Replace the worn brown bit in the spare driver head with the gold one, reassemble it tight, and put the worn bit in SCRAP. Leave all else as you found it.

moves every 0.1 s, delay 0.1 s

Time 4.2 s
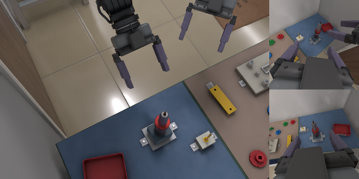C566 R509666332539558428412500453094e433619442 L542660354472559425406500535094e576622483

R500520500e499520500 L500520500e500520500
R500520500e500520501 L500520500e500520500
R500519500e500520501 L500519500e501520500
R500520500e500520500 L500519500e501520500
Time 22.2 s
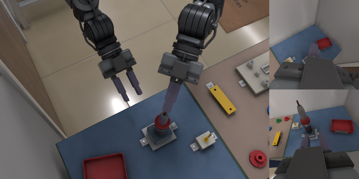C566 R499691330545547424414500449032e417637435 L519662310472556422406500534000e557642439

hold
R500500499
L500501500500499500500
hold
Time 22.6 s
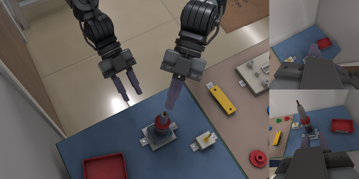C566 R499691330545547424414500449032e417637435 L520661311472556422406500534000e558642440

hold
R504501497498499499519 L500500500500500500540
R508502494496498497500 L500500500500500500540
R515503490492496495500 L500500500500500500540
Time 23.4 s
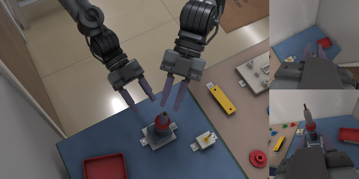C566 R509693323556527422419500442051e420641427 L520661311472556422406500533029e558642440

R520504482494496495500
R517503482
R514502483
R510502487
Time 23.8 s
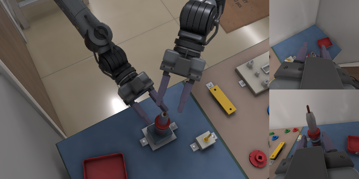C566 R518695315561517423421500438051e428644417 L520661311472556422406500533043e558642441

R506501492
R505500499 L500500500
R507500502
R512501493
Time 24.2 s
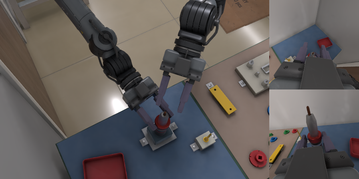C566 R521695312561517423421500438051e431645413 L520661311472556422406500533043e558642441

R517500483
R521500478
R520500479
R509500484
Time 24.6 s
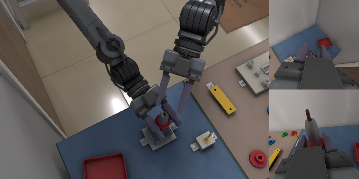C566 R527696305561517422421500438052e437646408 L520661311472556422406500533043e558642440

R498498490
R486500503
R481500517 L499500500
R478501522
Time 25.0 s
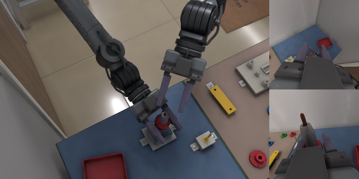C566 R525695303561517423421500438051e438646405 L521661311472556422406500533043e558642441

R480501521
R489501514
R499500507
R503500503
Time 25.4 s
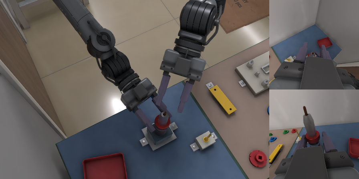C566 R519695311561517423422500438051e431645413 L520661311472556422406499533043e558642440

hold
hold
R500500500
R501500500
R504500502
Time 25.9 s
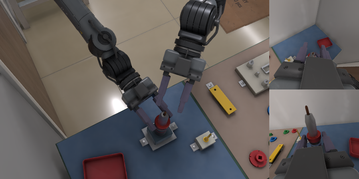C566 R520695312561517423421500438051e431645413 L520661311472556422406500533043e558642440

R507500502
R511500493
R517500483
R520499478
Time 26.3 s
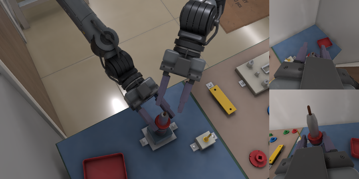C566 R522695311561517422421500438052e433646412 L520661311472556422406500533043e558642440

R519500479
R507500484
R496499492
R485500505
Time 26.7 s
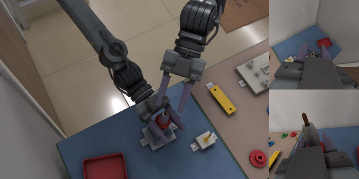C566 R528695302561517423422500438051e440646405 L520661311472556422406500533043e558642440

R481500516
R477501521
R477501522
R488501517
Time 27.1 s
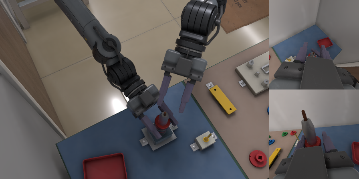C566 R523695307561517423421500438052e434646410 L521661311472556422406500533043e558642440

R496501510
R502500503
hold
hold
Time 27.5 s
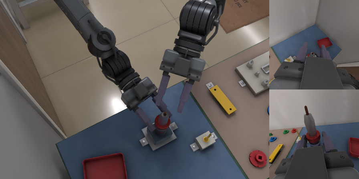C566 R520695311561517423421500438051e431645414 L520661311472556422406500533043e558642440

hold
R497500505501500501481
R492499510502500502500
R485497518504501503500
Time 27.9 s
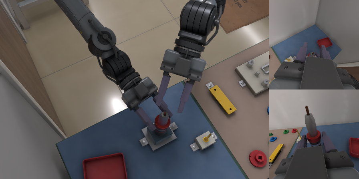C566 R519695312561518423421500438051e431645414 L520661311472556422406500533043e558642440

R478496523506502504500
R473495525508504506500 L499503501
R472494523510506507500 L499507501
R473493520510507507500 L500515501
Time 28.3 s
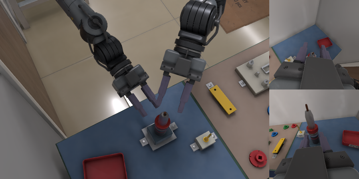C566 R510694322557529423419500441032e422642424 L520662311472556422406500533043e558642440

R476493517510506507500 L500524502
R482495512507505505500 L499530503500501500500
R489497507504503503500 L498533503
R496499503 L499531500
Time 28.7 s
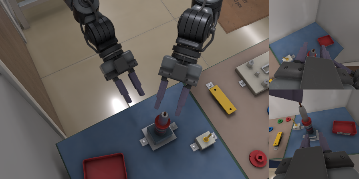C566 R500691329546545424414500448032e417637434 L520671312472556422406499534043e558643442

L499528497
L498522495
L497517494
L497511494
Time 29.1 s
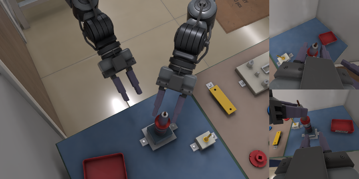C566 R499691330545547424414500449032e417637436 L519683311471556422406500534043e557642441

L498506496
hold
R500500500 L500501500
hold
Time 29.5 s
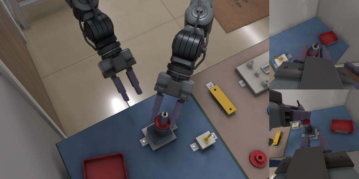C566 R499691330545547424414500449032e417637436 L518687309471556422406500534043e556642439

hold
L500499500500500500460
L500499500500500500460
L500500500500500500460
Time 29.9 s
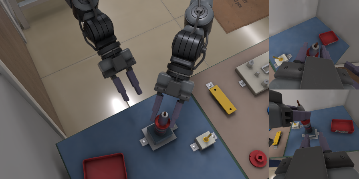C566 R499691330545546424414500449032e417637435 L518687309471556422406500534043e556642439

hold
hold
L500500500500500500473
hold
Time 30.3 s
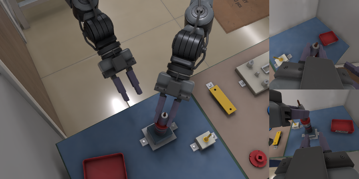C566 R499691330545546424414500449032e417637435 L518686309472556422406500534025e556642439

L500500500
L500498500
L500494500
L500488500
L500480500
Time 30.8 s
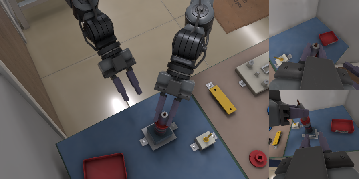C566 R499691330545546424414500449032e417637435 L518686309472556422406500534025e556642439

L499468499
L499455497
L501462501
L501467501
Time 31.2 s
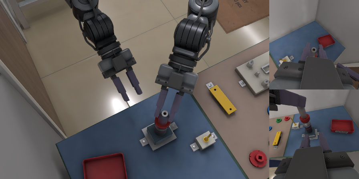C566 R499690330545546424414500449032e417637435 L518673309472556422406500534026e557642439

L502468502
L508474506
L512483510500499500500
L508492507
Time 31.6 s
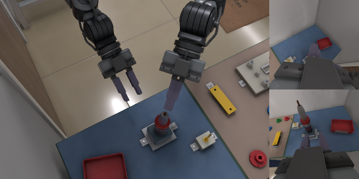C566 R499691330545546424414500449032e417637435 L521661311472556422406500534000e558642440

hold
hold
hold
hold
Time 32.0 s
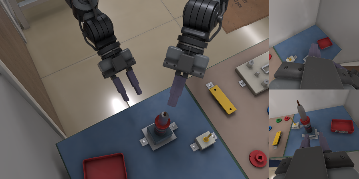C566 R499691330545546424414500449032e417637435 L522660312472556422406500533000e558643442

R500500500500500500521 L500500500500500500540
hold
hold
hold
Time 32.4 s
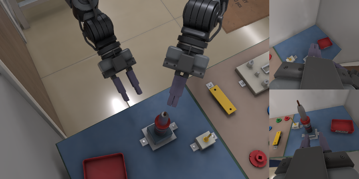C566 R499691330545546424414500449032e417637435 L522660312472556422406500533008e558643441

hold
hold
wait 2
R501500499
R504501498498499499500
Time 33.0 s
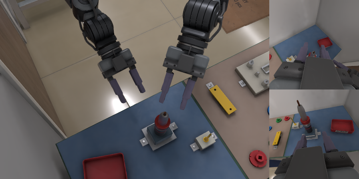C566 R499691330545546424414500449053e417637435 L522660312472556422406500533040e558643441

R509502494495497497500
R514504490493495495500
R518506487490493493500 L500502500
R522506485489492492500 L499506500500501500500
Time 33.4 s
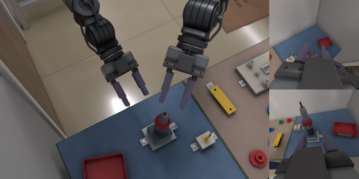C566 R503692327550540423416500446053e418639432 L522660312472556422406500533040e558643442

R522505484490493492500 L499513500500502500500
R521504483491495493500 L498522500500503500500
R519504483494497495500 L497529500500504500500
R517503483497500498500 L496534500500504500500
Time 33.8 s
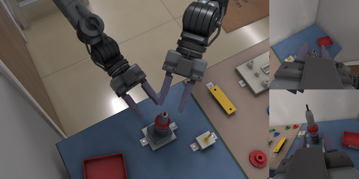C566 R512694320561521424422500437053e423643421 L521665312470556422407500536040e559643442

R516502482 L496533499500504500500
R515501482500502500500 L496530499500503500500
R512501485500502500500 L496526497500502500500
R509501489 L497521495
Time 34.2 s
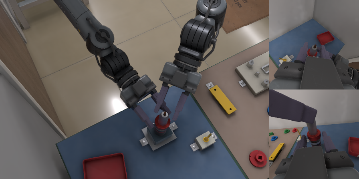C566 R519695312561517423422500438053e431645414 L519679312466556424409500541040e559642441

R506501493500501500500 L497514495
L497509496
L499505498
hold
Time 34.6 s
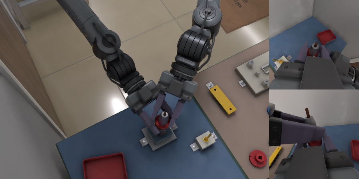C566 R522695309560517422421500439053e434646412 L518686310465555424409500542040e558641438

L500500500
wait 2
R500500500500500500460 L500500500500500500460
R500500500500500500460
R500500500500500500460
hold
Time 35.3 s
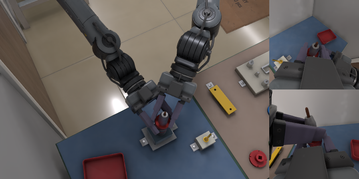C566 R522695309560517422421500439053e434646412 L518687310465556425409500542040e558641437

hold
R500500500500500500460
R501500500500500500490
R501500500500500500490
R501500500500499500490
R501500501500497500500 L500500500
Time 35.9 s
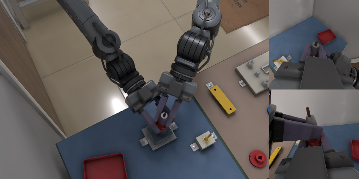C566 R522695309560517422420500439043e434646412 L518687310465555424409500542024e558641437

R501500501501493500500 L500499500
R502499502501489500500 L500498500
R502499502500486500500 L500497500
R501498502499486500500 L500497500
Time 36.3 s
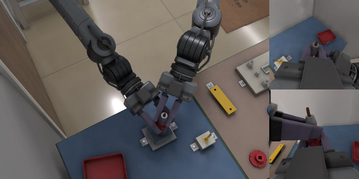C566 R522695309567518428426500432043e431645409 L518686310465556425409500542024e558641437

R501498503500486500500 L500497500
R501498503500487500500
R501497502500486500500 L500496500
R501498502500486500500
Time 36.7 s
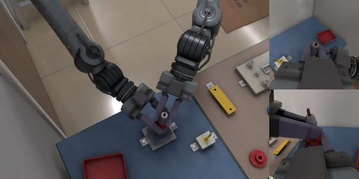C566 R523694310579518441440500420042e424644401 L518686310465556425409500542024e558641437

R500500502500489500500
R500500501500492500500 L500499500
R500500500500496500500
R500500500
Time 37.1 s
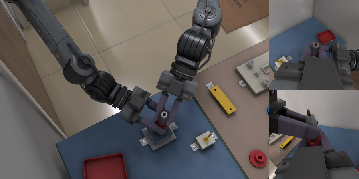C566 R523694310587518454453500412042e420642393 L518685310465556425409500542024e558641438

hold
hold
hold
R500500500500500500510
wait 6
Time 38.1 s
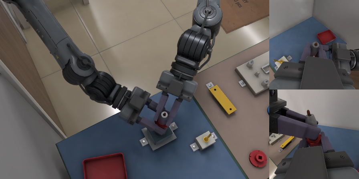C566 R523694310587517454453500412042e420641392 L518685310465556425409500542024e558641437

hold
hold
hold
L500499501
L500497501
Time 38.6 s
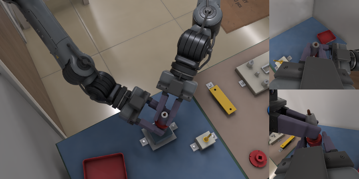C566 R523694310587518454453500412052e420641392 L518685310465556425409500542024e558641437

L500492500
L500485500
L500478500
L500472500
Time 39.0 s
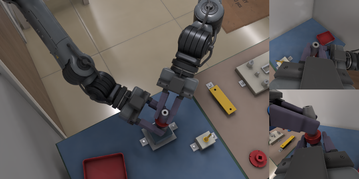C566 R523694310587518454453500412052e420641392 L518680310465556425409500542024e558641438

L500468500
L500467500
L503469501
L507473505500499500500
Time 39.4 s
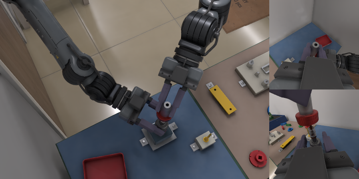C566 R523694310587517454453500412052e420641392 L518666310465556425409500542024e559641438

L514481512500498500500
L523491520500498500500
L531499525500497500500
R500499500501502501500 L534502528500496500500
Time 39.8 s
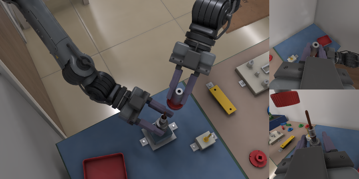C566 R523694310587518454453500412052e420641392 L526659316468556424408500539024e561643443

R500497500502504504500 L535503529500496500500
R499495501503507507500 L535504529500496500500
R498494500505510508500 L536504529500495500500
R497493500507512509500 L536504529500495500500
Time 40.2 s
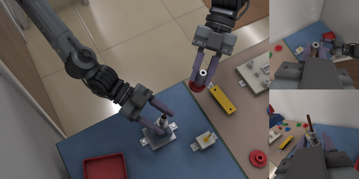C566 R523692310582526448447500416052e419642396 L542661329473556422406500533024e567645457

R497492500507512510500 L535503529500496500500
R497492500508512510500 L536503529500496500500
R497493500509513510500 L536503529500496500500
R498495500509513510500 L536503529500496500500
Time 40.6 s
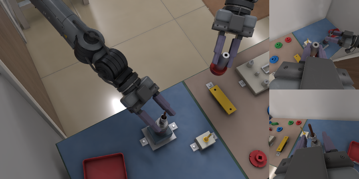C566 R521689310566543439432500427052e420643403 L558662342478556420404500526024e573644471

R499496499509512509500 L532503527500496500500
R500496498510512508500 L527503522500496500500
R500496499510512508500 L519502514
R500496499510511507500 L510501507
